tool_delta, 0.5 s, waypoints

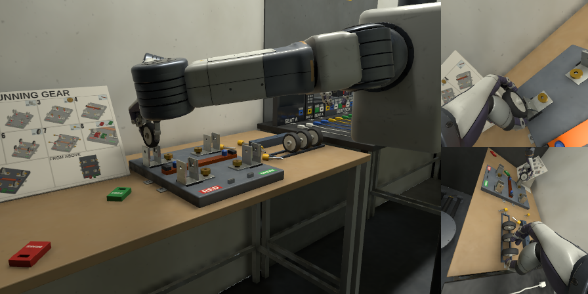R 417 163 1232, 0 100 0, -98 0 -20, 40, tips 15 19 124, 24 74 126, 6 74 125, -10 40 66, -22 39 59. L -213 219 998, 0 100 0, 55 0 -83, 66, tips 15 -5 125, 24 -85 125, 6 -88 125, -10 -43 56, -22 -41 51. Base. Camera 1164, -1 25 97, 100 2 0

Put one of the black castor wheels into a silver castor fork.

R500500500500500500501t500500500i500500500m500500500r500500500l501500500 L500500513500500500485t500483500i499507500m501511499r499500500l501501501
